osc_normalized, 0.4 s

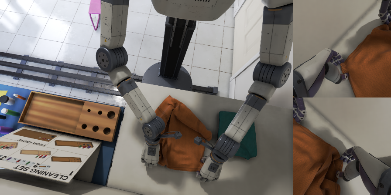R 611 -19 20, 0 0 -100, 100 8 0, 40, tips 15 19 124, 21 75 125, 4 74 125, -13 75 121, -28 77 109. L 624 210 21, 0 1 -100, -98 18 0, 40, tips 15 -20 124, 21 -74 125, 4 -74 125, -13 -75 122, -28 -77 109. Base. Camera 600 -39 893, -29 -8 -95, -19 98 -2

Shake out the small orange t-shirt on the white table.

[0.001, 0.000, -0.029, 0.000, 0.000, 0.000, 0.15, 0.000, 0.000, 0.000, 0.000, 0.000, 0.000, 0.000, 0.000, 0.000, 0.000, 0.000, 0.000, 0.000, 0.000, 0.000, 0.000, 0.000, -0.031, 0.000, 0.000, 0.000, 0.17, 0.000, 0.000, 0.000, 0.000, 0.000, 0.000, 0.000, 0.000, 0.000, 0.000, 0.000, 0.000, 0.000, 0.000, 0.000, 0.000, 0.000, 0.000]
